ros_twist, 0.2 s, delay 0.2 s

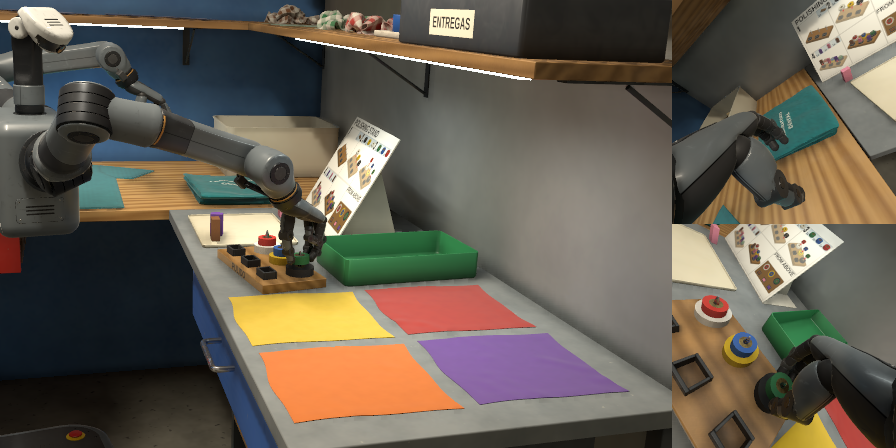R 510 -436 62, 0 0 -100, 94 34 1, 32, tips 16 22 124, 26 71 125, 6 69 125, -13 42 57. L 420 398 208, 1 0 -100, -100 -5 -1, 65, tips 17 -6 124, 27 -87 124, 6 -88 124, -13 -40 67. Base. Camera -193 -1966 549, 44 86 -24, 89 -44 5

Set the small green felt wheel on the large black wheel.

right_twist: {linear: {x: 0.000, y: 0.000, z: 0.000}, angular: {x: 0.00, y: 0.00, z: 0.00}}
right_gripper: {position: 0.017}
right_thumb: {thumb_x: 0.000, thumb_y: 0.000, thumb_z: 0.000}
right_index: {index_x: 0.000, index_y: 0.000, index_z: 0.000}
right_middle: {middle_x: 0.000, middle_y: 0.000, middle_z: 0.000}
right_ring: {ring_x: 0.000, ring_y: 0.000, ring_z: 0.000}
left_twist: {linear: {x: 0.000, y: 0.000, z: 0.000}, angular: {x: 0.00, y: 0.00, z: 0.00}}
left_gripper: {position: 0.064}
left_thumb: {thumb_x: 0.000, thumb_y: 0.000, thumb_z: 0.000}
left_index: {index_x: 0.000, index_y: 0.000, index_z: 0.000}
left_middle: {middle_x: 0.000, middle_y: 0.000, middle_z: 0.000}
left_ring: {ring_x: 0.000, ring_y: 0.000, ring_z: 0.000}
cmd_vel: {linear: {x: 0.000, y: 0.000}, angular: {z: 0.00}}
